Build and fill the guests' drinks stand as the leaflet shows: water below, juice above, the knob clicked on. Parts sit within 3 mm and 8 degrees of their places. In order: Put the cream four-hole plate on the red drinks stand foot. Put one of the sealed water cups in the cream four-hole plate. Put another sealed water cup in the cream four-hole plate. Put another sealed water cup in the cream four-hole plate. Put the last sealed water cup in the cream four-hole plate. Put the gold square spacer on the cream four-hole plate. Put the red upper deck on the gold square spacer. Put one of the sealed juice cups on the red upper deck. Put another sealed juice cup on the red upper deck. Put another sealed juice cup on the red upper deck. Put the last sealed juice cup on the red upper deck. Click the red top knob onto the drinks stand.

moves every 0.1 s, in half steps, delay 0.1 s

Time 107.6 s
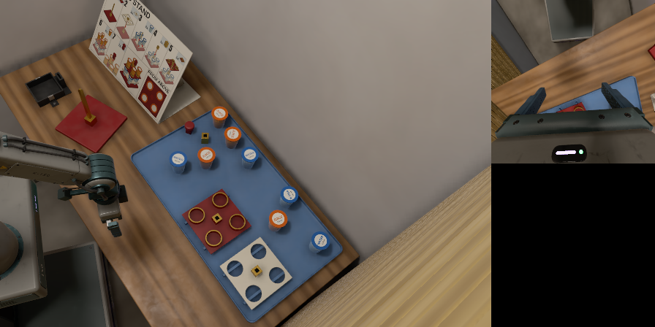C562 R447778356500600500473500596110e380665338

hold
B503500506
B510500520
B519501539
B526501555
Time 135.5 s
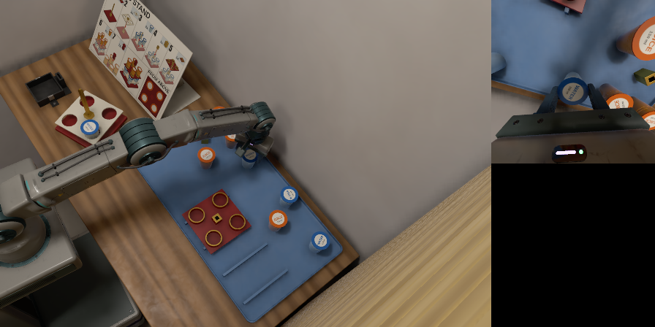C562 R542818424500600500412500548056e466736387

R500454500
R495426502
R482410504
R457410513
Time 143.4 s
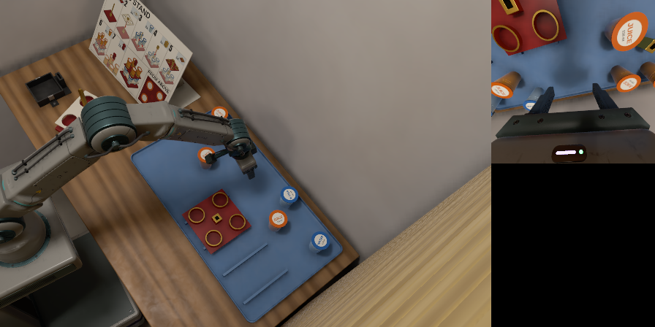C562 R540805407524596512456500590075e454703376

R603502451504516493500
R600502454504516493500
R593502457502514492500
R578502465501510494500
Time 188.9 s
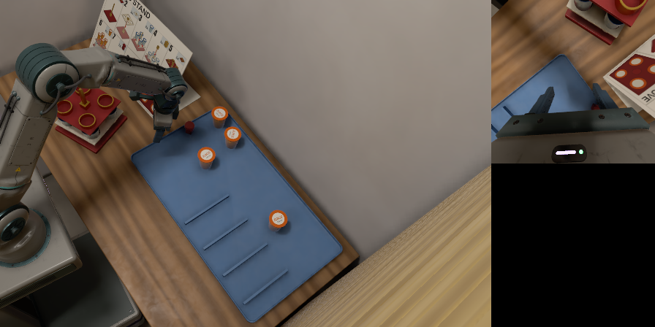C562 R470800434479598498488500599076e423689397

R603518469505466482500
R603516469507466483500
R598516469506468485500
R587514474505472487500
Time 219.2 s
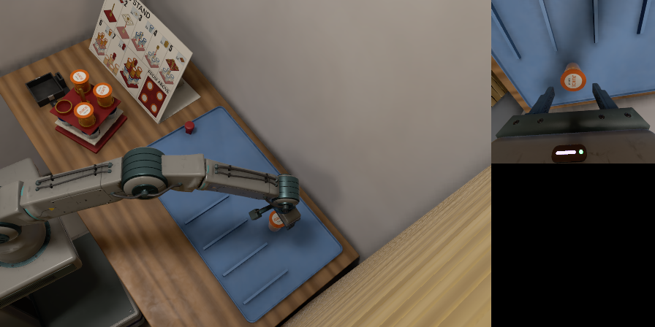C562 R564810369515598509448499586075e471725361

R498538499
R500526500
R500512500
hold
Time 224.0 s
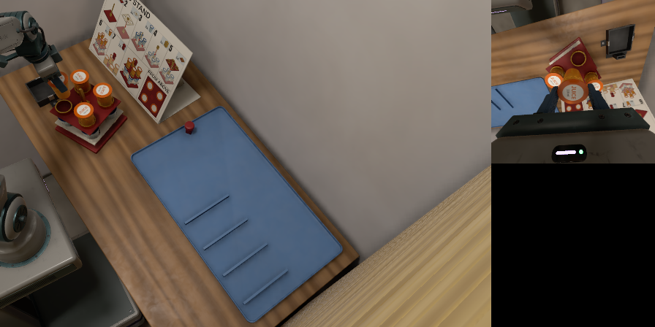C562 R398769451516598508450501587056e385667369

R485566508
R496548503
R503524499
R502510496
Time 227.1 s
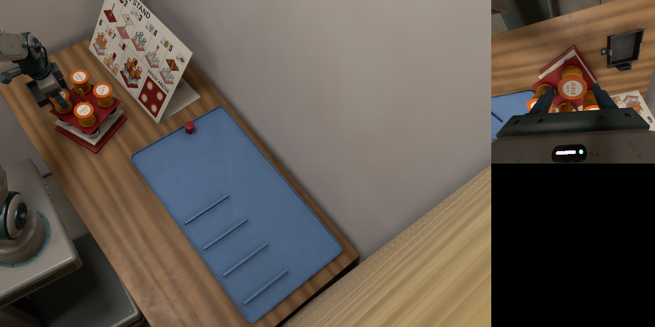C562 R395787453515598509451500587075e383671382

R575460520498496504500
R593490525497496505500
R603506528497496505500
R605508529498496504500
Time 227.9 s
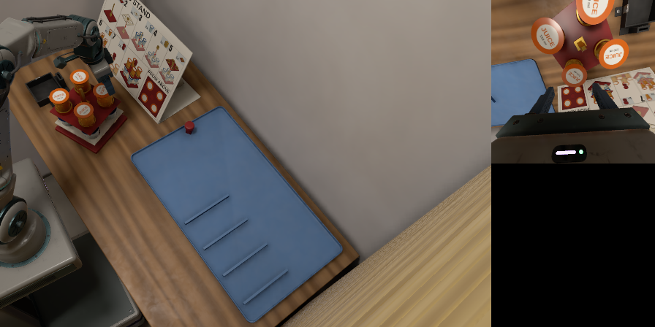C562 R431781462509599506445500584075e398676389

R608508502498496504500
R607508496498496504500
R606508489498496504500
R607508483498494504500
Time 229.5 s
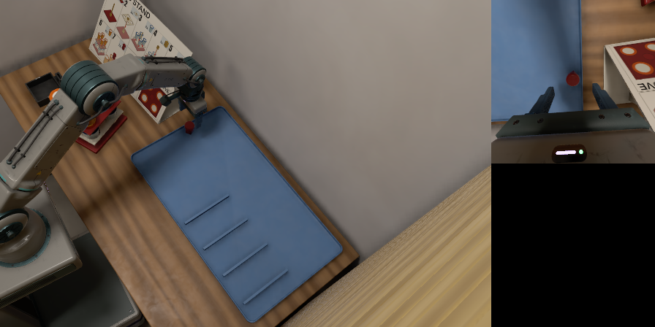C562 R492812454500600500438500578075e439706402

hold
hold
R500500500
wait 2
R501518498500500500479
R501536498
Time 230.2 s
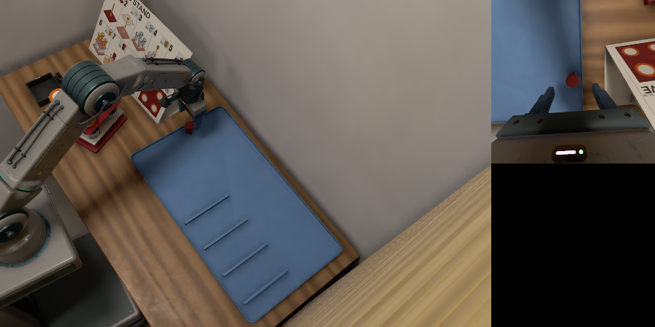C562 R492813454500600500438500578075e439706402

R501548498
R500548500
R500540500
R500530500
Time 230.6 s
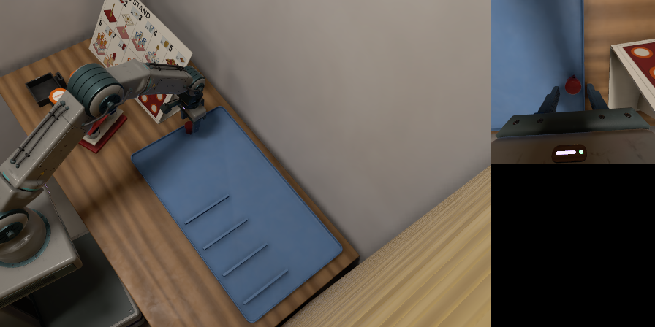C562 R492821454500600500438500578054e441711404

R500516500
hold
hold
hold
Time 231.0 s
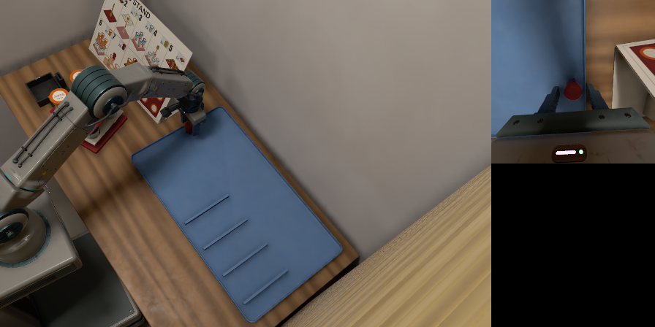C562 R492826454500600500438500578054e442713405

R500498500500500500460
R500498500500500500460
R500500500500500500460
R500500500500500500490
R501488498500500500490
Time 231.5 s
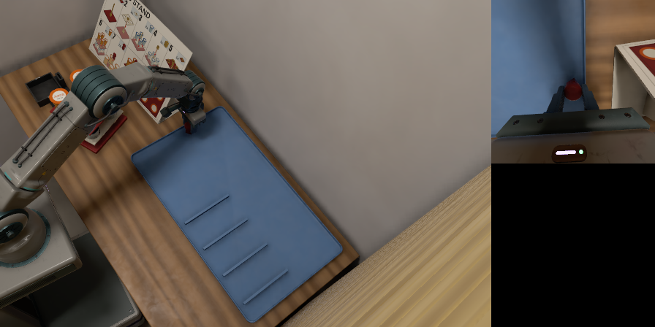C562 R492825454500600500438500578032e442713405

R501466498500500500490
R498438499
R497416501
R488400501
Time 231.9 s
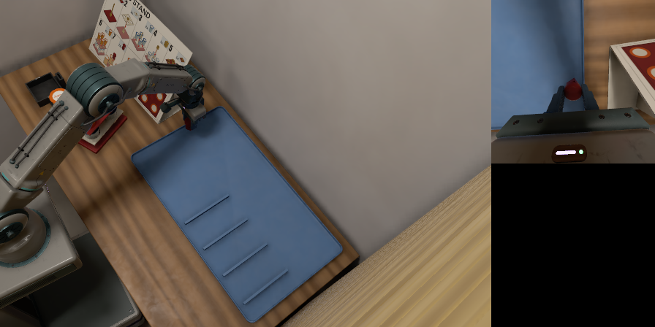C562 R492817454500600500438500578032e440709403

R475396500
R453404499500502500500
R431418501497504501500
R412434503497506501500
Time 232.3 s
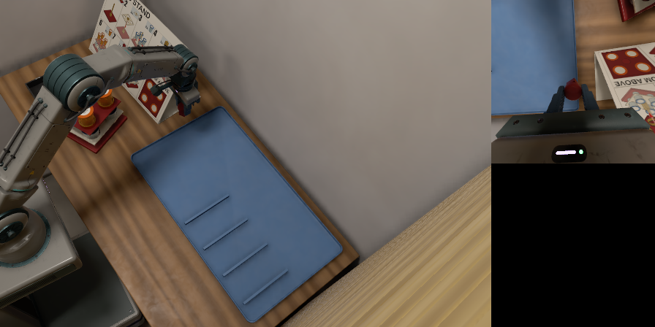C562 R485796454501600501439500579032e433697398

R401450503499506502500
R397460501500506500500
R394462502500504500500
R394462502500504500500
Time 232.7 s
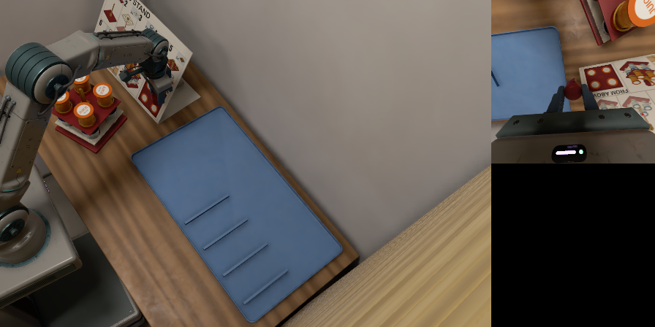C562 R465786455501600500442500582032e419685394

R394462502499506502500
R394462502499506502500
R394462502499506502500
R394462502500506500500
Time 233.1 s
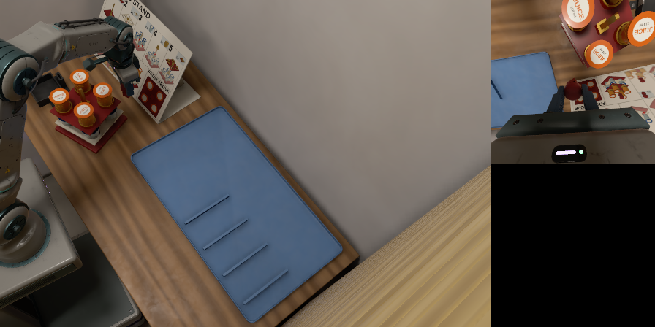C562 R442778456500600500445500584032e407677388

R394464502500506500500
R399464502
R406466502499504502500
R422472501499504502500
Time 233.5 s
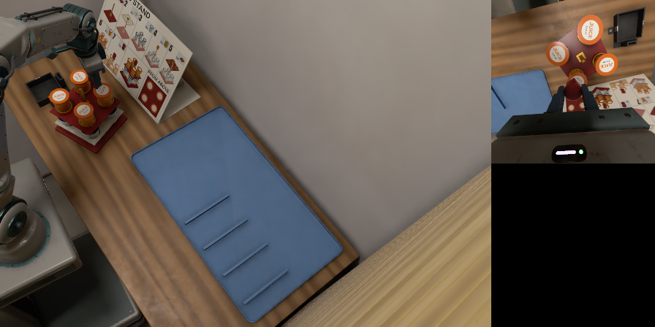C562 R421770457501600500448500586032e396672382

R443480501500504500500
R467488503
R486494501
hold
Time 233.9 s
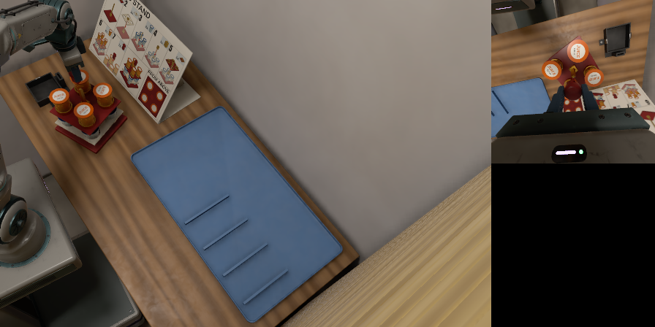C562 R410766457501600500451500587032e392670379

hold
hold
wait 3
R500520500
R501540498
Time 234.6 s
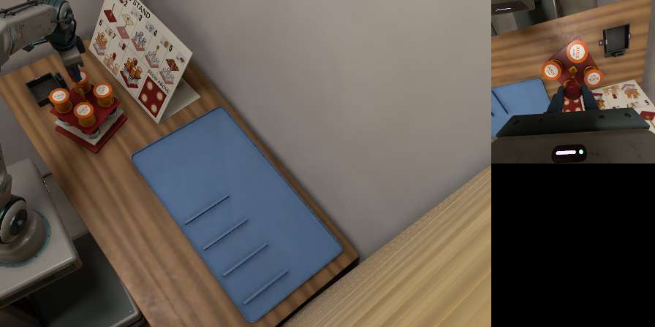C562 R410766457501600500451500587032e392670379

R501550498500498500500
R501544498
R500534500
R500526500
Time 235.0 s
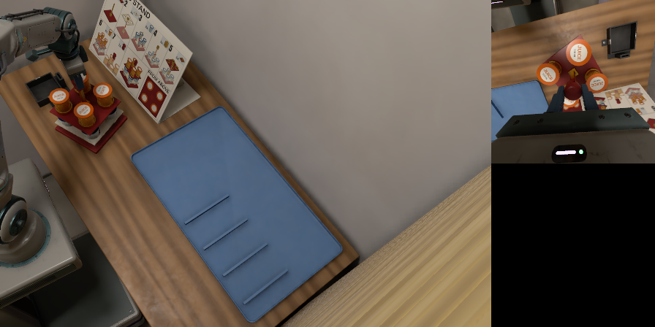C562 R410776457501600500450501586032e393672383

R500522500
R501518498
R500512500
R500504500
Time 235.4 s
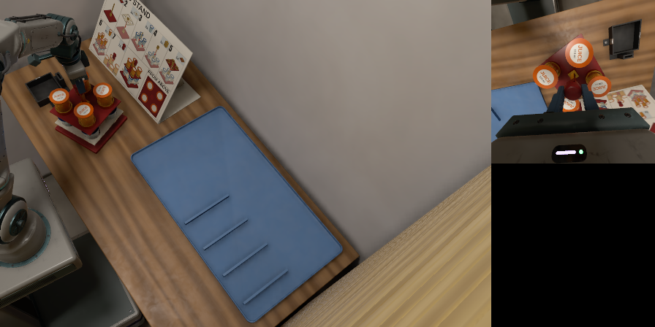C562 R410781457501600500450500586032e394673385

hold
hold
R501504498
R501510498
R501512498
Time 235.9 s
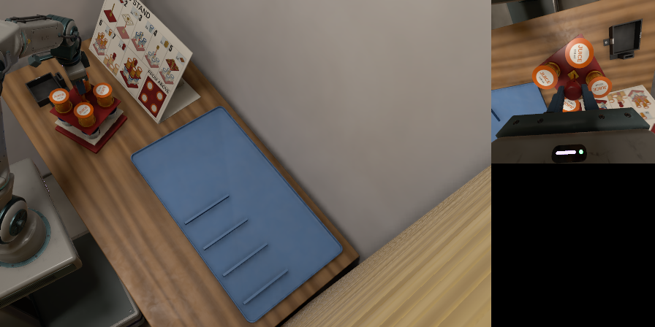C562 R410781457501600500450500586032e394673385

R500516500
R500520500499500502500
R500522500
hold
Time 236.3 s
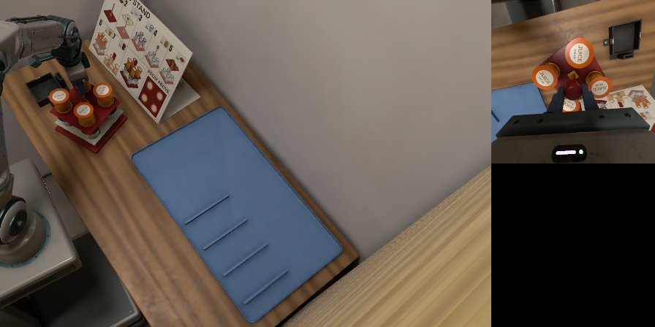C562 R410781457500600500450500586032e394673386

hold
R502510501
R501500498
R501496498
R502492501
hold
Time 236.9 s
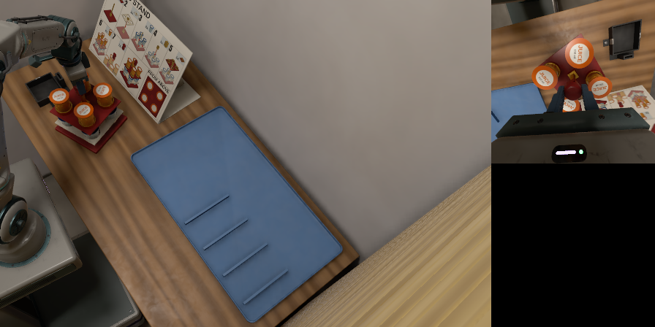C562 R410781457500600500450500586032e394673385

hold
R500500500
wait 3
R501500498500500500538
hold
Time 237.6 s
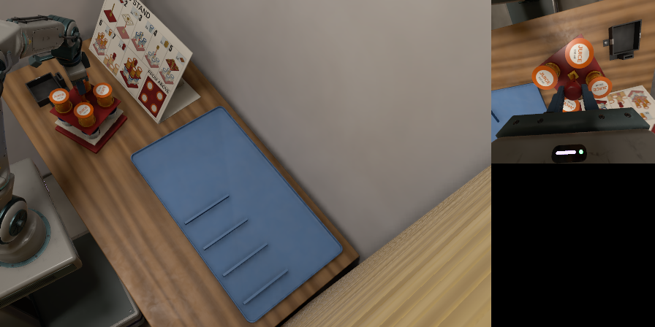C562 R410781457500600500450500586033e394673385

hold
hold
R500498500
R500482500
R500462500
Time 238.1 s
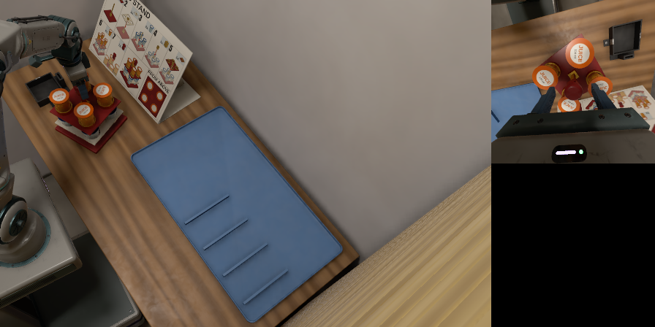C562 R410781457500600500450500586070e394673385

R500440500
R498426499
R493416496
R490410493
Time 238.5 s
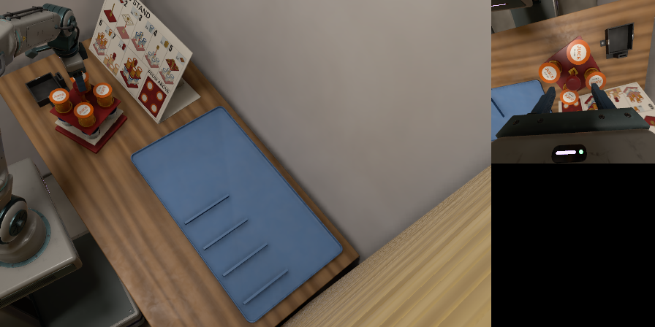C562 R410770457500600500450500586070e393671380

R489414492
R488426493
R489446494
R493462496
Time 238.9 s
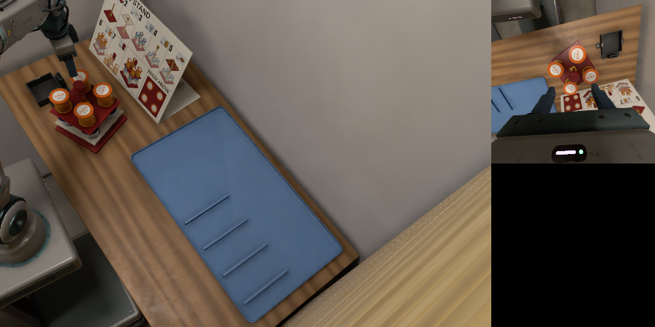C562 R408752455500600500450500586070e390668373

R497480496
R500492500
hold
hold
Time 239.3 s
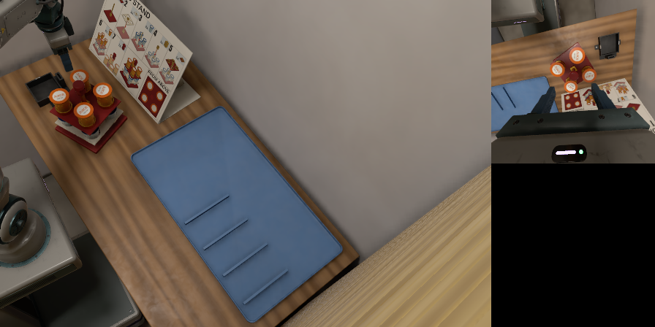C562 R407747455500600500450500586070e389667371

hold
hold
hold
hold
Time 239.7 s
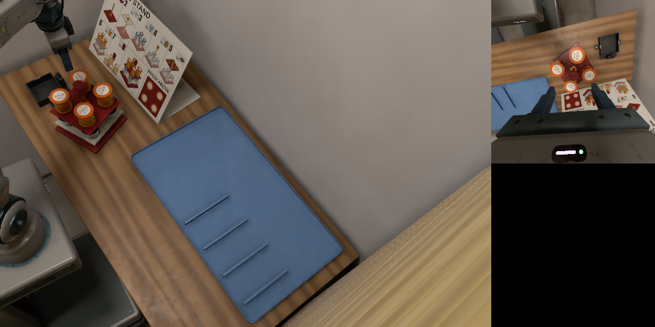C562 R407747455500600500450500586070e389668371

hold
hold
hold
hold
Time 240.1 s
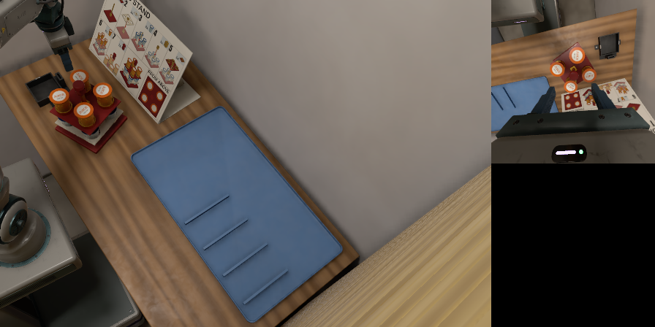C562 R407747455500600500450500586070e389668371

done
